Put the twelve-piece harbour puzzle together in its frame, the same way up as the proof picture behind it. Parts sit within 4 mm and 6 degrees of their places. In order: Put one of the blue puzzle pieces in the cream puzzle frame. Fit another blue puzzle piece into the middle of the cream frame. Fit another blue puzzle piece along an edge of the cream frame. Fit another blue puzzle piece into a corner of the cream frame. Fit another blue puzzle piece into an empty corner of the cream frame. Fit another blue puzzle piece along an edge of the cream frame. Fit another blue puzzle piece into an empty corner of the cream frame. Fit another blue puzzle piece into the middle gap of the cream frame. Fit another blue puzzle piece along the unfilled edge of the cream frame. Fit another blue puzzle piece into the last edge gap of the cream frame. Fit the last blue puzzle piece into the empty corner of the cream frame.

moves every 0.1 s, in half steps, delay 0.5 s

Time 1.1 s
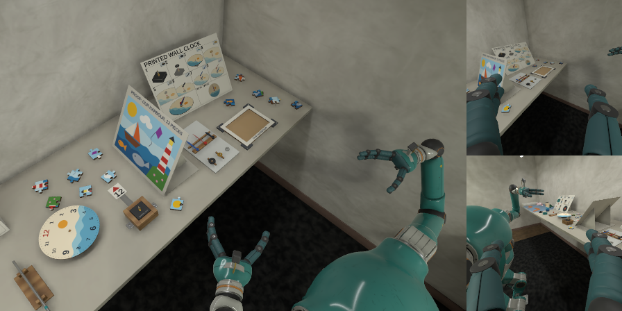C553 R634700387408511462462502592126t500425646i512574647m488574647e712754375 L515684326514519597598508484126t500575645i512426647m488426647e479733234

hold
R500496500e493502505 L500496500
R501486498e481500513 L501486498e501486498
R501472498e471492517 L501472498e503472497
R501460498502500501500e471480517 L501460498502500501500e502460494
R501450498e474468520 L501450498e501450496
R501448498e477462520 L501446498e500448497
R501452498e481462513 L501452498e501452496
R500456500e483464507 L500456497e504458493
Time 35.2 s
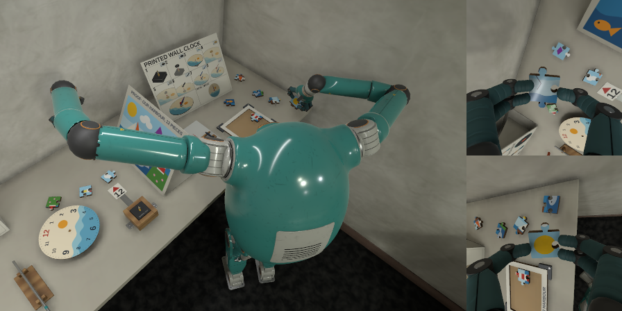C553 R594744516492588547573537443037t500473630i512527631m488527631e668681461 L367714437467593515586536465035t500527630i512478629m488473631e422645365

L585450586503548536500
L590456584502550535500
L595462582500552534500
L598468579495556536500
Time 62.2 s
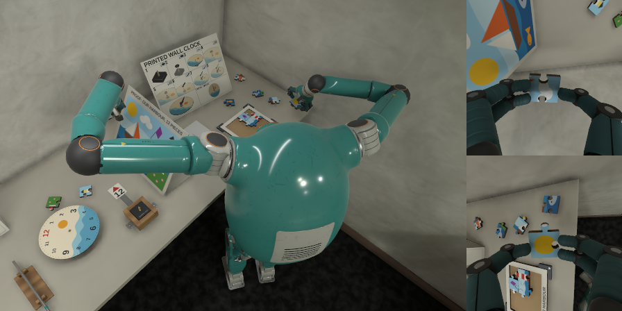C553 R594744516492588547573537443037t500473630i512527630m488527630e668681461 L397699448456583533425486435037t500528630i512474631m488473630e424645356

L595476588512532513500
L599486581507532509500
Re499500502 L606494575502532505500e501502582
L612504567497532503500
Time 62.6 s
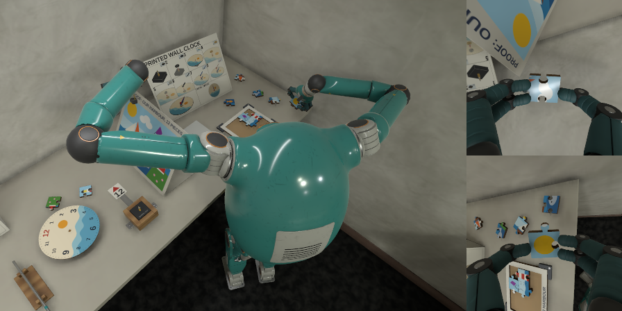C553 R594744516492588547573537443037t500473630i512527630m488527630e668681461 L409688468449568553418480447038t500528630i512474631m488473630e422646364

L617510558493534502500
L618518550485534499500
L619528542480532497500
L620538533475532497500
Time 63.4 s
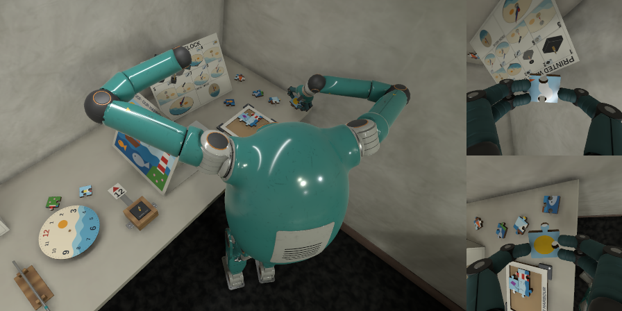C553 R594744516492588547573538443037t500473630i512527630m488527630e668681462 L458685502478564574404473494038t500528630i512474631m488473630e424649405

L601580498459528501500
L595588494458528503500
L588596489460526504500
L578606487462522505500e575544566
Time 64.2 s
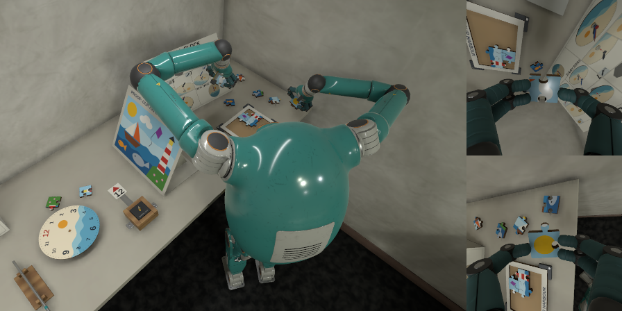C553 R594744516492588547573537443037t500473630i512527630m488527630e668681461 L507715506503594533414486548038t500528630i512473631m488473630e449658443

L519596495490506503500e537552514
L510572497496502500500
L503548499498502499500t500495498i500504498
L500530500i500504499m500503500
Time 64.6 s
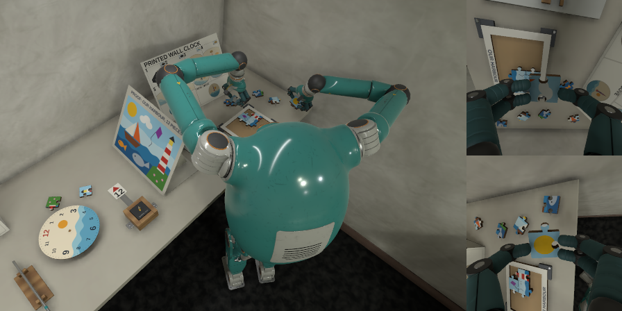C553 R594744516492588547573537443037t500473630i512527630m488527630e668681461 L520737503502599510421495561038t500528630i512474631m488473630e461667451

L500520500500500500500
L500510500t500496498
Lm500503499
hold
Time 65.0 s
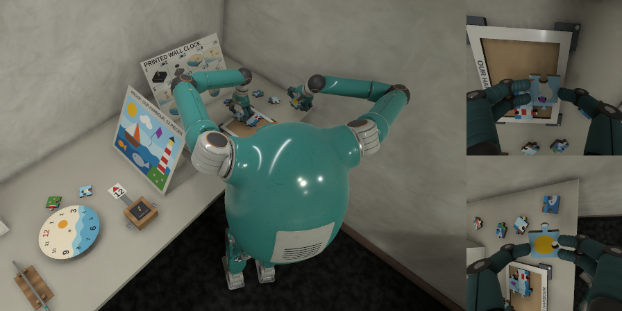C553 R594744516492588547573537443037t500473630i512527630m488527630e668681461 L525758502500600501424500565038t500528630i512474631m488473630e470679455

L500500500
hold
L499504502498500499500
L497508503495500496500
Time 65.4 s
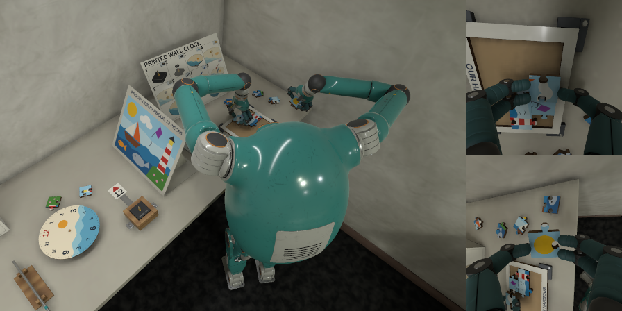C553 R594744516492588547573538443037t500473630i512527630m488527630e668681461 L525763501500600500424500565037t500528629i512473631m488473631e470682455

L499510504
L501508503498500499500
L502504501
L500504500
hold
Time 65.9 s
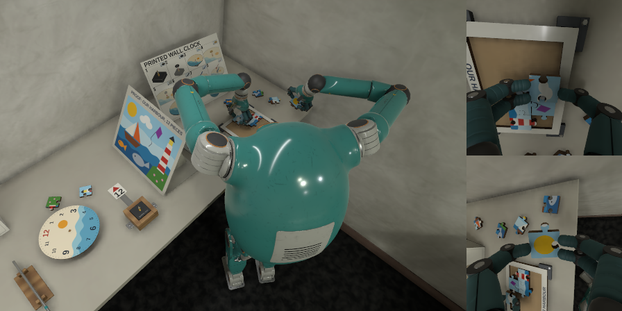C553 R594744516492588547573538443037t500473630i512527630m488527630e668681461 L524764502501600498424502565037t500528629i512473631m488473631e471683455

hold
hold
L501500498
hold
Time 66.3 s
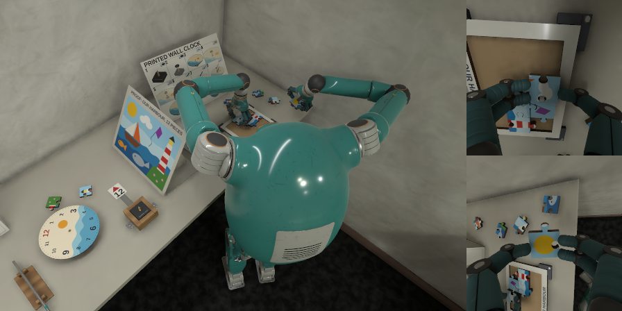C553 R594744516492588547573538443037t500473630i512527630m488527630e668681461 L525765502502600497424503565037t500528629i512473631m488473631e471684455

L500506500
L500510500
L500508500
Lt500497499i500503499
Rt500506497i500496499 Lt500499500i500501500m500501500
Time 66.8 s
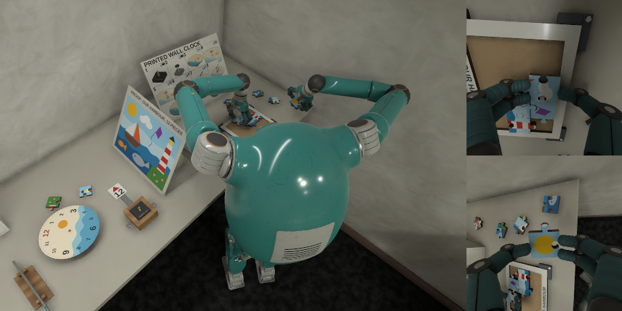C553 R594744516492588547573538443037t500473630i512527630m488527630e668681461 L525765502502600498424503565037t500528629i512473631m488473631e471684455

L498498499t500501500i500499500m500499500
L498496499t500502500i500497500m500497500
R496500499 L500494500t500504500i500496500m500496500
R479500494496500499500 L500486500
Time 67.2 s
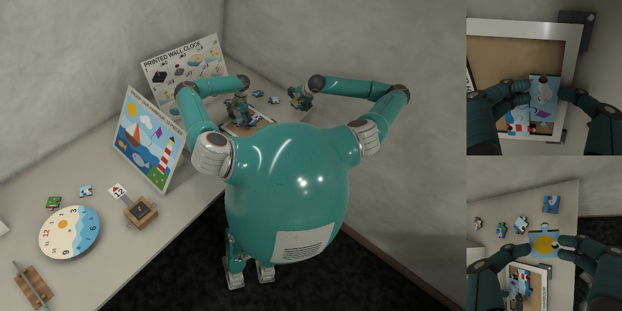C553 R594744516492588547573538443037t500473630i512527630m488527630e668681461 L525767502502600498424503565037t500528629i512473631m488473631e472685455

R464500488494500500500 L500482500
R471500491 L499486502
R488500498498500499500
hold
hold
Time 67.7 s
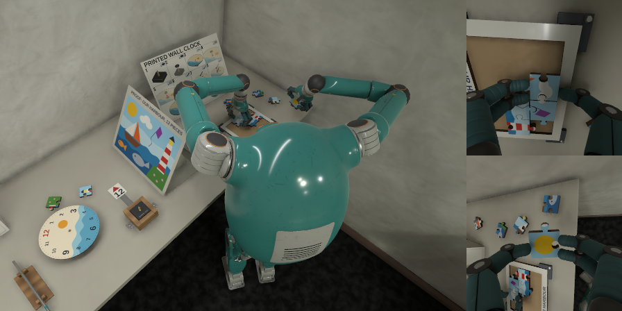C553 R594744516492588547573537443037t500473630i512527631m488527631e668681462 L525766502502600497424503565043t500530630i512471631m488471631e471685455

hold
hold
R460500487493500502500 L498466499
R419504475489498502500 L492430499502500501500e479454498
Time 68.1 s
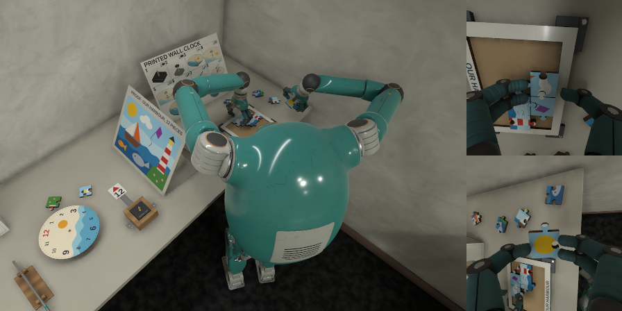C553 R589744515492589544574535442037t500473630i512527631m488527631e664683465 L524763502502600497424503565045t500532630i512470631m488470631e471684455

R396508469489498502500 L475398497504500500500e463432490
R391514466488498504500 L460384493507498498500e448428480
R389516466489498506500 L446376490511496500500e436426467
R390526464489498506500 L435384486513494501500e429434457
R389526466489498506500 L420390484515494499500e425438445
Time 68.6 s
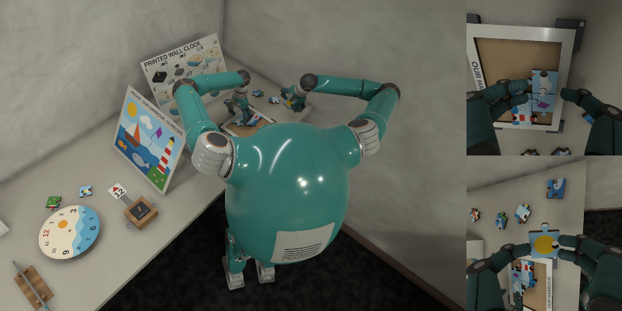C553 R580745512491591541574533441037t500473630i512527631m488527631e658685469 L524755502502600498424502565045t500532630i512469631m488469631e469679455

R389528466486498503500 L411400481515492499500e423444434
R388528468482498497500 L404406476516492502500e426450424
R390534468475498493500 L398418469516490504500e429458417
R399532474471498487500 L393424465517488506500e432462409
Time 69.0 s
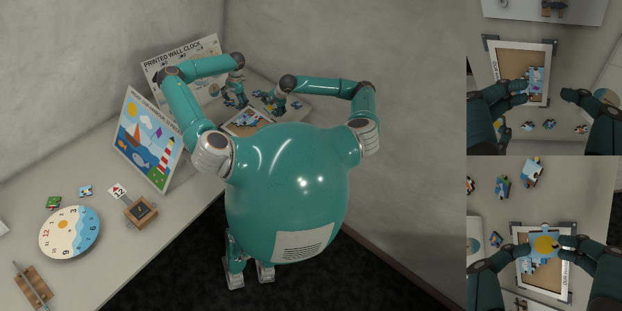C553 R556749504487594533573531439037t500473630i512527631m488527631e638692477 L513730500502600507422497563045t500532630i512469631m488469631e455663448

R413532475469500481500 L390432462517488506500e437470403
R434526481476500484500 L386440456514486508500e444478399
R459518489486500492500 L386446452512484507500e453480394
R482512495494500498500 L387456448510482508500
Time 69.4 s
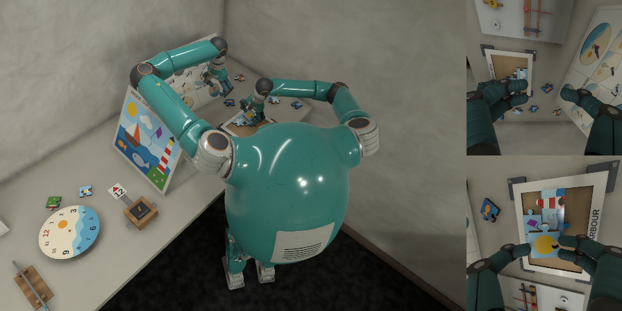C553 R532755497489598519574521437037t500473630i512527631m488527631e613697479 L492709495500598519419489557045t500532630i512469631m488469631e439652432

L387464444507482509500
L385476436505480510500
L385484432502478507500
R500500500 L386492428498478506500
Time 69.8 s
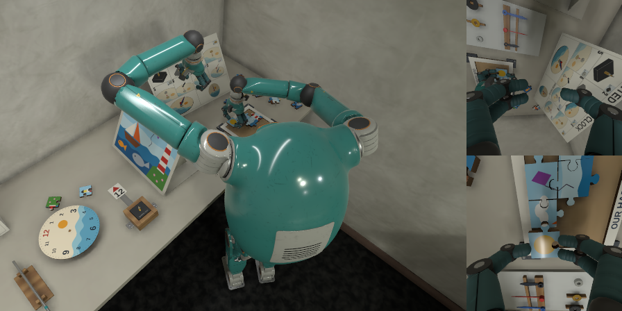C553 R518761492499600502576502435037t500473630i512527631m488527631e594697477 L470697487494595529415479548045t500532630i512469631m488469631e429648415

L389500425496476505500
L393510422495474502500
L394520419494474500500
L398528416491476496500
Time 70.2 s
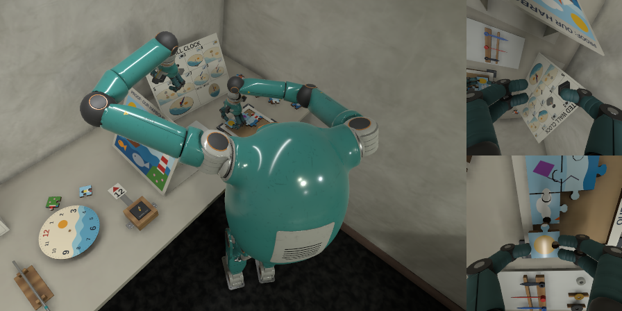C553 R517762492500600500576500435037t500473630i512527631m488527631e590698476 L442689472482593532410471532045t500532630i512469631m488469631e421646386

L402536415490476494500e513506432
L409546414490474492500
L415554414491474490500
L420564413490476488500
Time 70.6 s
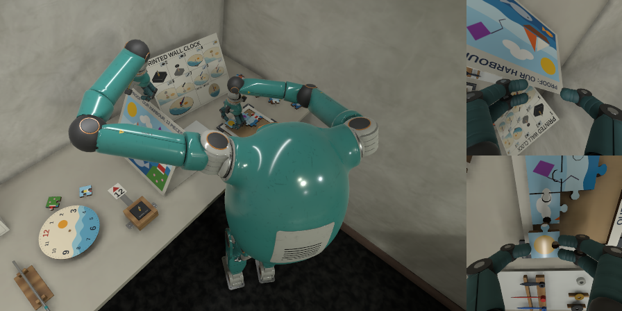C553 R517762492500600500576501435037t500473630i512527631m488527631e591698476 L421691457476593526406471518045t500532630i512469631m488469631e421646371

L424572415490476488500
L431580418491478486500
L437586420493480484500
L444596423495480485500e496510500
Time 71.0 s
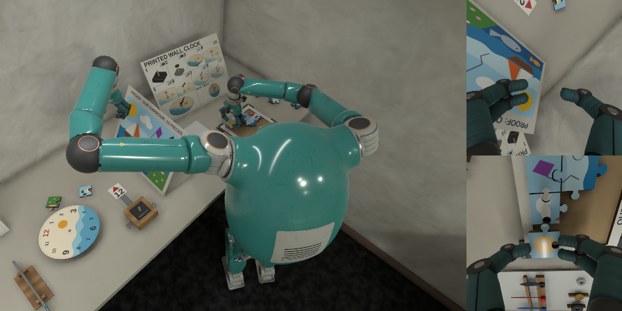C553 R517762492500600500576501435037t500473630i512527631m488527631e591698476 L400699437477596515403477502045t500532630i512469631m488469631e424647356

L451604427495480485500
L460612437496484488500
L467618447495488490500
L476612461499490491500
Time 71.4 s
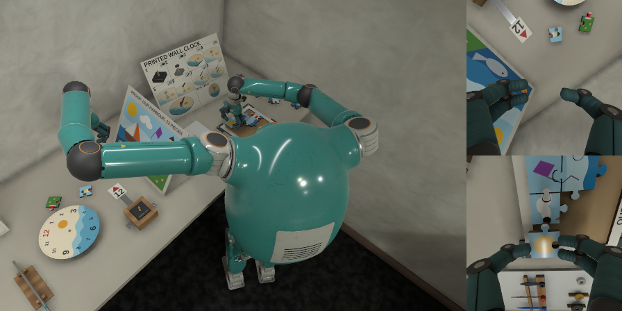C553 R517762492500600500576501435037t500473630i512527631m488527631e591698476 L383718416487599505402488484045t500532630i512469631m488469631e426646350

L484600475500492496500
L491576484499496497500
L497554492
L501534498
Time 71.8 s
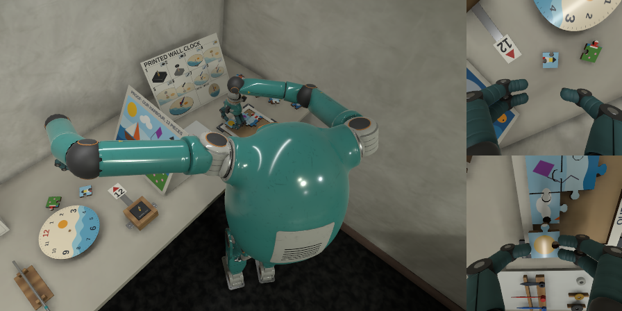C553 R517762492500600500576501435037t500473630i512527631m488527631e591698476 L374739403496600501404497473045t500532630i512469631m488469631e424648353

L502522501
L500510500
hold
hold
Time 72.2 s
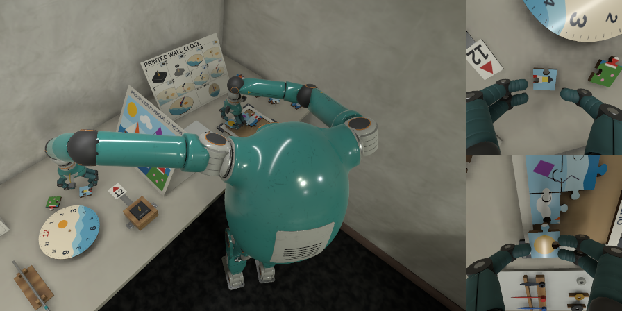C553 R517762492500600500576501435037t500473630i512527631m488527631e591698476 L371759398500600500405500469045t500532630i512469631m488469631e420653365

R504508501497500497500
R506514502496500494500
R506514502
R504508501499500497500
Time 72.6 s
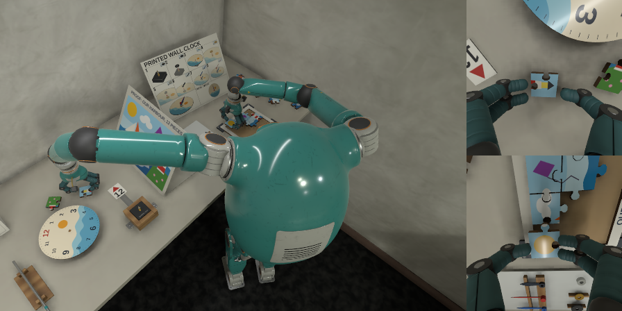C553 R517762492500600500576501435037t500473630i512527631m488527631e591698476 L371763397500600500405500469045t500532630i512469631m488469631e419655368

hold
hold
R502502501
R502504501
R501506498
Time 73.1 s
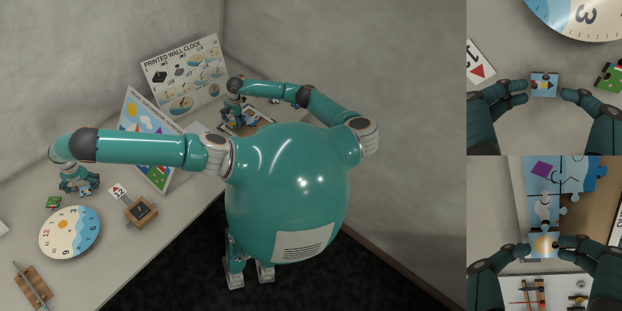C553 R518764492502600498576497435037t500473630i512527631m488527631e589698475 L371763397500600500405500469045t500532630i512469631m488469631e419655368

R499506497
R498506499
R500504500
R500502500
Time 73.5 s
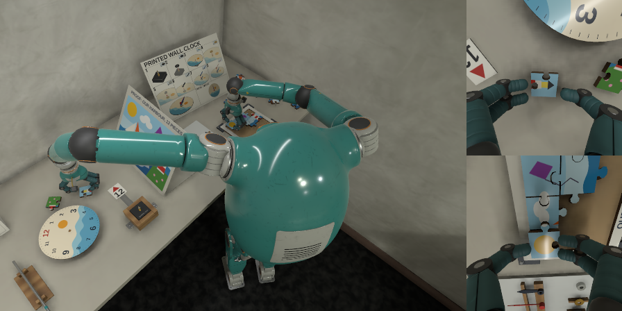C553 R518765492503600498576497435037t500473630i512527631m488527631e589699475 L371763397500600500405500469045t500532630i512469631m488469631e419655368

hold
hold
R502500501 L499510502501498498500
R502500501500502500500 L498520506501498496500
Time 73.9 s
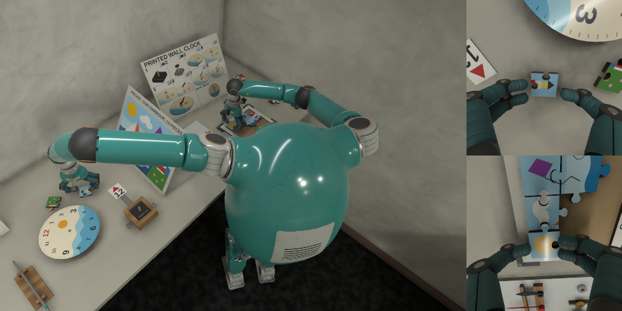C553 R518766492503600498576497435037t500473630i512527631m488527631e589699475 L371763397500600500405500469045t500532630i512469631m488469631e419655368

R502506501 L499522504
R500510500 L500518500t500498500i500505500m500505500
R500508500 L501510498500500500500t500497500
R498504499t500504498m500496499 L500504500t500493500i500506500m500506500
R498500499t500501500i500499500m500499500 L500502500t500497499i500501499m500501499
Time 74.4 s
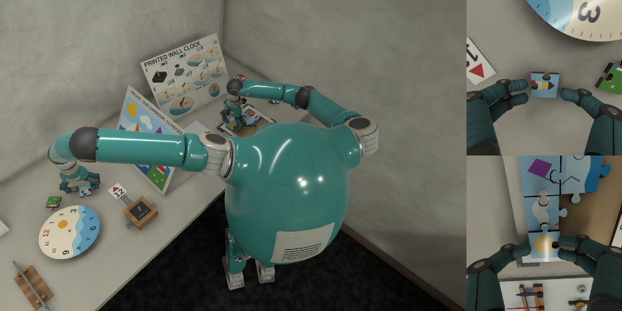C553 R519766492503600498576497435037t500473630i512527631m488527631e589699475 L371764398501600500405501469045t500532630i512469631m488469631e419655369

Rt500499500i500501500m500501500 Lt500496499i500502499m500502499
R500496500t500498500i500502500m500502500 L501502498
R499492502t500496500i500504500m500504500 L500498500
R499486502 L500488500i500503499m500503499
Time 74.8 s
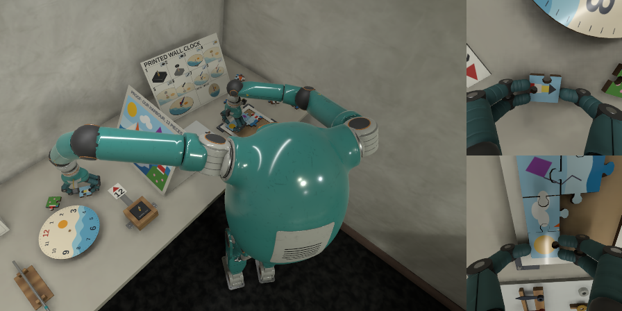C553 R519767492503600498575497434037t500473630i512527631m488527631e589700474 L371767398502600501405502469039t500529630i512474631m488473631e418657373

R500480500 L500478500t500496499
L500482500t500495498i500504499m500504499
hold
R500500500
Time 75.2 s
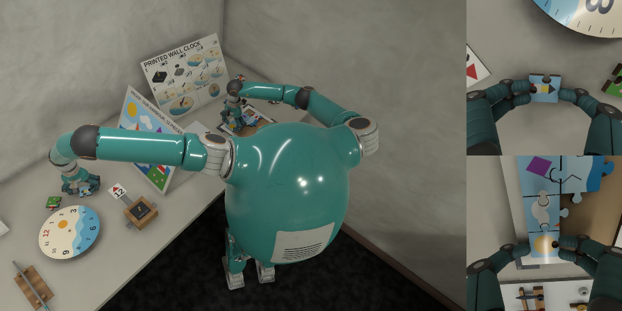C553 R519767492503600498575497434040t500471630i512528631m488528631e589700474 L371767398502600501405502469038t500528630i512473631m488474631e418657373

Lt500494497i500505498m500505498
L500500500
hold
R512480509506502507500 L502482501
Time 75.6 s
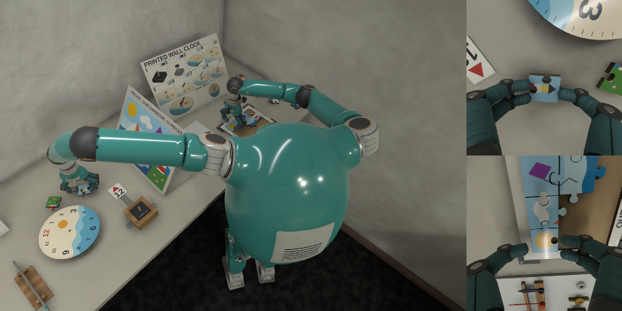C553 R518764492503600498575497434045t500469630i512531631m488531631e589698475 L371764398502600501405502468037t500528630i512474631m488474631e418656370

R530442522516508515500 L503450503
R553430542522516521500 L507414509501502503500
R570454557523522524500 L516388519500506504500e525462435
R584482571523526519500 L525376531502508507500
R591494582518530515500 L534376541502510511500
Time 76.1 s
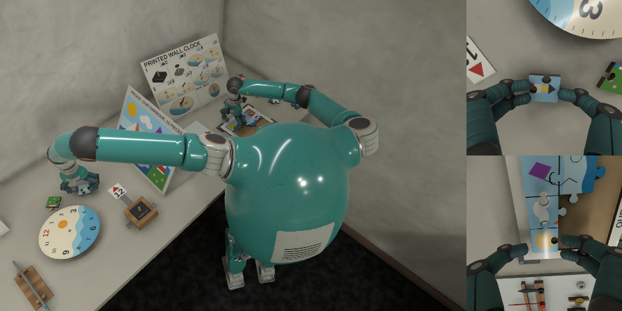C553 R518764492502600499575497434045t500469630i512531631m488531631e592698476 L371764398502600500405502469037t500528630i512473631m488473631e419655369

R595500586509530510500 L543384551502514511500
R595500588501530503500 L549390557504516512500
R594498590493532497500 L557396563505516515500
R594500590481532493500 L564402568505518515500
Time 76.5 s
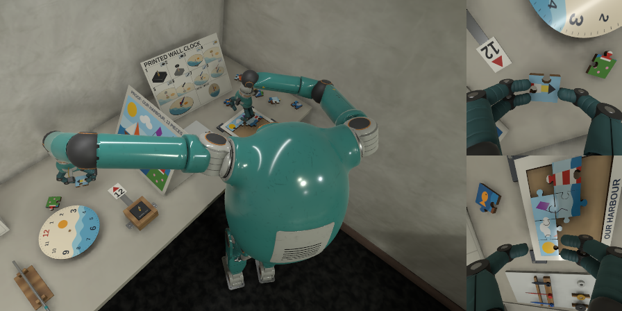C553 R531752503488598516565520426045t500469630i512531631m488531631e614695480 L374744401499600501404500471037t500528630i512473631m488473631e424648356

R584508582476528491500 L565416566506520513500
R568520569476522491500 L562430562506518511500
R554530555476518491500 L562438560506518511500
R544544543481514493500 L571440566506520511500
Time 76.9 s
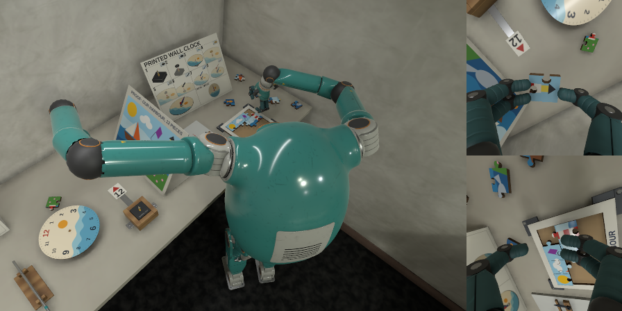C553 R551752522488596524545527415045t500469630i512531631m488531631e628694479 L383718413490599504402491481037t500528630i512473631m488473631e428643348

R533552532489512496500 L581438574509522510500
R521538519 L589444579510524508500
R508514507 L593450581510526508500
L598460580509526505500
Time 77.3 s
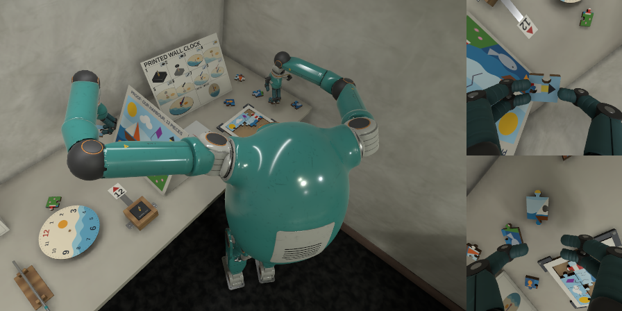C553 R567754537496599510530511405045t500469630i512531631m488531631e624691480 L395702425481598510402482492037t500528630i512473631m488473631e428643348

L599468581507526503500
L601480584506526500500
L602488584507524498500
L603498583504524495500e504510607
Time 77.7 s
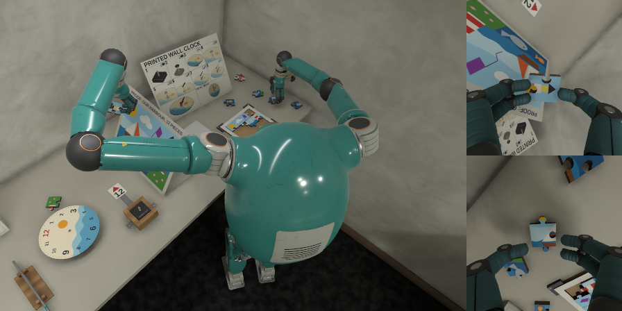C553 R574763543500600499522499402045t500469630i512531631m488531631e613693480 L412689442476595519404474507037t500528630i512473631m488473631e425643356

Re502504501 L604508581501522492500e512504608
L605518579499520491500
L605528577497520492500
L604530574494518493500
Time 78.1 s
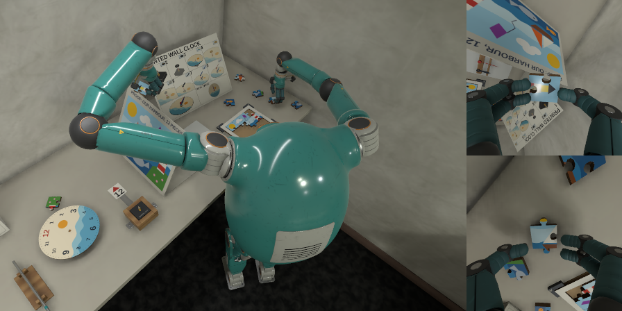C553 R574763543500600500522500402045t500469630i512531631m488531631e613693480 L437682462478593530408470526037t500528630i512473631m488473631e420647382

L604540570492516493500
L605548566490514492500
L606552564490512494500e563520597
L606558560489512496500
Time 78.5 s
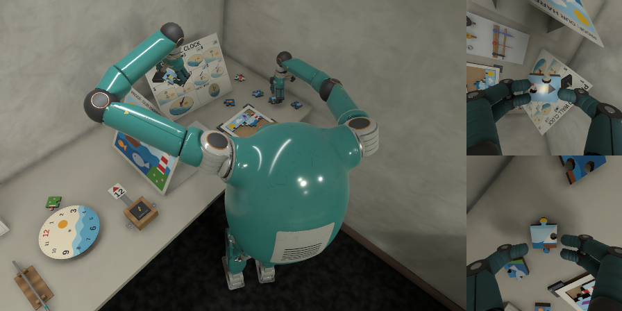C553 R574764543500600500522500402045t500469630i512531631m488531631e614694481 L460684480488594533412475540037t500528630i512473631m488473631e424649406

L605562555489512496500
L601570550486510497500
L600576547488508498500
L597582542487506499500
